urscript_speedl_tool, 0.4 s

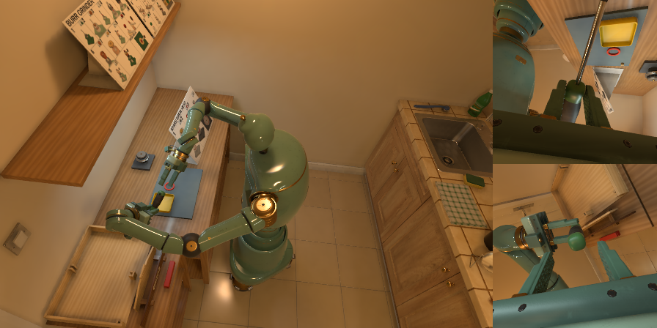R -272 1065 748, -42 60 -69, 32 80 50, 65. L -325 1141 660, 39 66 64, -85 0 52, 26. Camera 2195, 6 77 64, 100 -7 0

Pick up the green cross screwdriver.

speedl(in_tool([-0.003, -0.001, 0.001, 0.00, 0.00, 0.00]), a=5) # right
rq_move(104) # right
speedl(in_tool([0.001, -0.004, -0.001, 0.00, 0.00, 0.00]), a=5) # left
rq_move(255) # left
